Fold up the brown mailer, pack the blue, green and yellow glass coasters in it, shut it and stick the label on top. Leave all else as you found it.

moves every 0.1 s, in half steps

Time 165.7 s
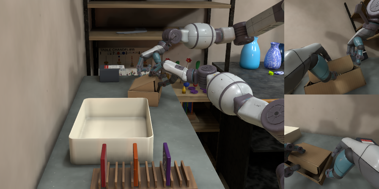C519 R507609643498588453400498501037t522519653i522597654m509554593e641564711 L516605610437564544569572494023t524469653i522406654m508445588e612601477

L502514495497500467500t499509500i500504499e470474491
Ri498501500 L505514496496500465500t499510501i499506500
R499512498 L507520497496502463500t498506501i499501500m500500505
R497510499i498505501 L508524499495502461500t499500500i500503500m500500504
R497488503 L504524500496502463500t499498500i500502500m501500500
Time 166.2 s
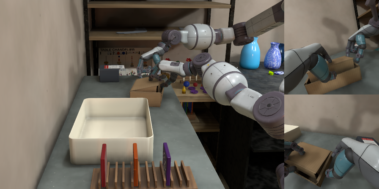C519 R507610643499588453400500501037t522519653i521598655m509554593e641565711 L518608609459581542587548493020t521467652i522407654m508446591e604595476

R499470509500500500500t500501500i500499500 L503528501495502467500m500500496e471472503
R507462527505502511500t500505500i501494500 L503530501496502476500t501502501e479480502
R515462548512506523500t500508500i501490500 L503530503498500484500t500505501i500502500m500500496e489492505
R513466559515508531500t500511500i502489500 L503530503497500488500t500507502i500501500m500500497e497500503
R503472561516506533500t500511500i501492500 L503524503t500507502i500504500m500500499
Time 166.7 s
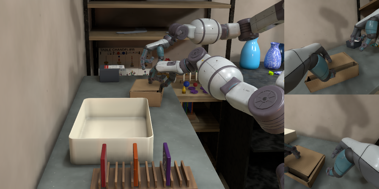C519 R509600654481590462402481504024t522527653i522588655m509554593e649560717 L519609609470586541593536491016t522461651i522403654m509446585e600591477

R489484563516506533500i501494500 L503488503t500504501i500509499
R478494563516508533500t500502500i500495500e535500512 L504448500e476476499
R471500562516508533500t500499500i500499500 L497440497495512498500t500501500i500508499
R470502564516508533500t500504499i500494499m500500499 L485460489489526500500t500497500i500505500
R469510562516508533500t499500500i500499500m500500501 L477488481487532499500t500496500i500505500
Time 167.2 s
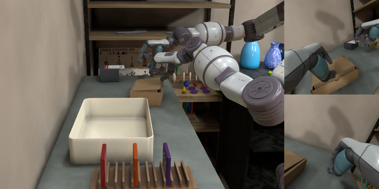C519 R501598672452585477412452506015t522533653i523582655m509554592e658561720 L517600607476589539591534478013t522463652i522414654m508446586e593583473

R465512562516508534500t500501500i500498500m500500501 L474494478487534501500t500504502i500498501m500500507
R464514565518508534500t500505499i501494499m500500498 L472496479487536501500t500502502i500500501
R465514566517510532500t500501500i500501500m500500499 L472498479487536499500t499500501i500503501
R472512553513508527500m499500500 L478496483491528499500t500497500i501509500e470434474
R487512527m500500501 L490500491496514500500t501489498i501510498m500500499
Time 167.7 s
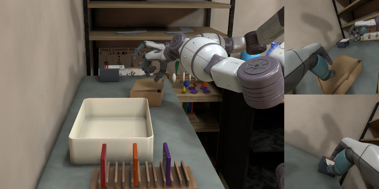C519 R492599688430571491429430502013t521535653i523581655m508554592e661577711 L511598602485593534581531450010t521463653i523419655m508446593e585566464

Rm500500501 Lt500501500i500501500m500500499
Lt500501500i500501500m500500501
R501504497500502500500 Lt500497499i501504499m500499500
Lt500502500i500499500m500500501
Li500498500
